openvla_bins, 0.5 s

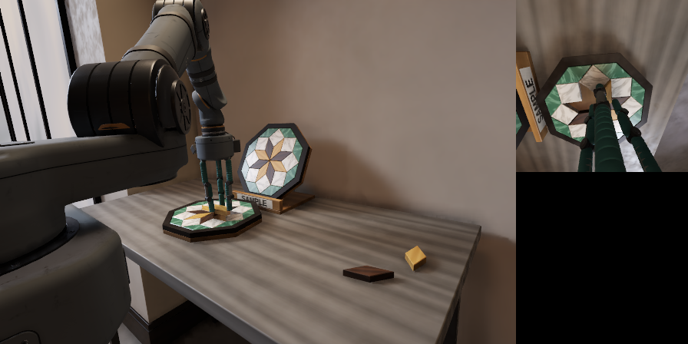R -106 94 819, 7 98 21, 2 21 -98, 41. Base. Camera 317, -6 -98 -21

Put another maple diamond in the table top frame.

124 132 130 128 128 128 77 128 128 128
